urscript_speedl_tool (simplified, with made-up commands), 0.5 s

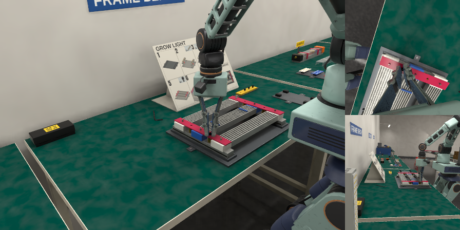R 100 424 774, 0 100 -2, -98 0 22, 8. Base. Camera 1302, -2 43 90, 100 5 0

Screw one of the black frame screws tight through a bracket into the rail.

speedl(in_tool([0.000, 0.001, 0.000, 0.00, 0.01, 2.26]), a=5)
rq_move(254)
set_base([0.000, 0.000, 0.000])
